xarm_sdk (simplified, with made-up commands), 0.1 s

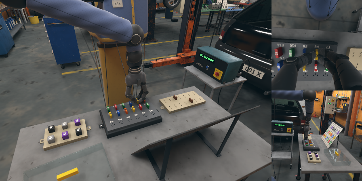R 620 -117 79, 0 6 -100, 3 100 7, 2, tips 0 -12 176, 15 12 178, -15 12 178. Base. Camera 1257 -403 620, -75 33 -57, 40 92 0
arm.set_servo_cartesian([620.3, -117.2, 79.0, 176.3, 0.1, 178.4])
arm.set_gripper_position(12)
arm.move_thumb(0.0, -12.4, 176.0)
arm.move_index(15.2, 12.2, 177.7)
arm.move_middle(-15.2, 12.1, 177.7)
base.move(0.0, 0.0, 0.0)

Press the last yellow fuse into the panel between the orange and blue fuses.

arm.set_servo_cartesian([620.6, -117.5, 76.7, 176.3, 0.0, 178.3])
arm.set_gripper_position(0)
arm.move_thumb(0.0, 15.4, 160.7)
arm.move_index(15.2, -9.5, 167.1)
arm.move_middle(-15.2, -9.5, 167.2)
